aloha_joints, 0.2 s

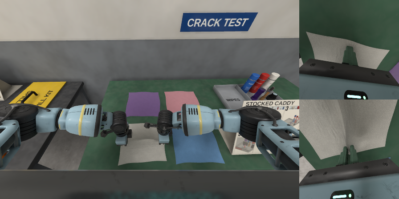R joints 75 22 -102 96 -115 72 -11, 381 -67 14, 1 1 -100, 100 1 1, 8. L joints 79 32 -107 102 66 -69 -11, 372 137 14, 0 1 -100, 100 1 0, 0. Torso joints 513. Base. Head 0 46. Camera 98 0 640, 70 0 -72, 0 -100 0
[1.380, 0.557, -1.869, 1.789, 1.151, -1.196, -0.199, 0.00, 1.313, 0.385, -1.772, 1.671, -2.013, 1.265, -0.185, 0.08, 0.513, 0.000, 0.000, 0.000, 0.002, 0.799]

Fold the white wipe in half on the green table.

[1.378, 0.556, -1.871, 1.784, 1.149, -1.193, -0.201, 0.00, 1.311, 0.380, -1.777, 1.662, -2.018, 1.267, -0.185, 0.05, 0.513, 0.000, 0.000, 0.000, 0.000, 0.799]
